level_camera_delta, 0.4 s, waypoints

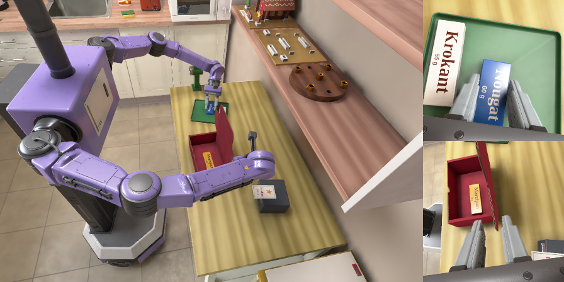R 143 731 525, -16 76 63, 97 0 24, 26. L 49 930 1026, -8 84 -53, -99 0 15, 40. Base. Camera 954, 4 77 64, 100 -6 0

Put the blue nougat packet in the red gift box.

R500500500 L499490497500500500497 B500500500
